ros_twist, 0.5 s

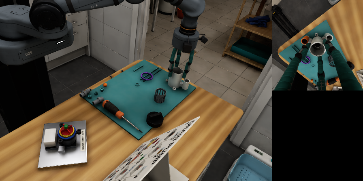R 505 456 82, 0 0 -100, 98 18 0, 56. Base. Camera 883 -309 672, -47 60 -65, 74 67 8

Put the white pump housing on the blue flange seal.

twist: {linear: {x: 0.000, y: 0.002, z: 0.120}, angular: {x: 0.00, y: 0.00, z: 0.00}}
gripper: {position: 0.052}
cmd_vel: {linear: {x: 0.000, y: 0.000}, angular: {z: 0.000}}
